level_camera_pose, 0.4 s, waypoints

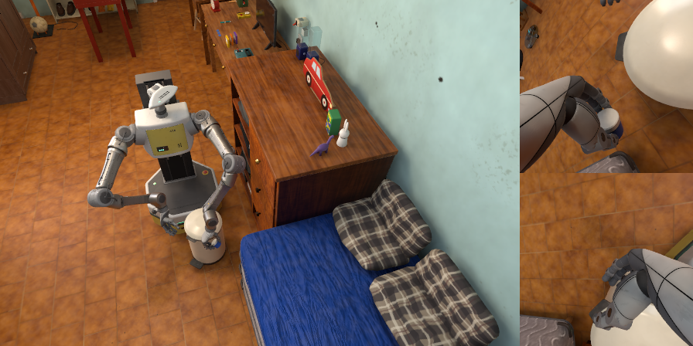R -527 1886 1151, 75 45 -48, -52 86 -1, 59, tips 12 13 134, 25 88 136, 6 89 135, -11 89 131. L -275 1902 1076, 48 88 -1, 83 -45 33, 38, tips 14 -21 134, 25 -76 135, 7 -76 135, -11 -70 131. Camera 2315, 0 76 65, 100 0 0
R368972538575545452448586499059t500500500i500500500m500500500r500500500 L431976519548588499583455533038t500500500i500500500m500500500r500500500

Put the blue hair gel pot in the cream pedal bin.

R369973537576544452448586497059 L431976519548588499583455533023t500485497i499509498m500504499r500499500
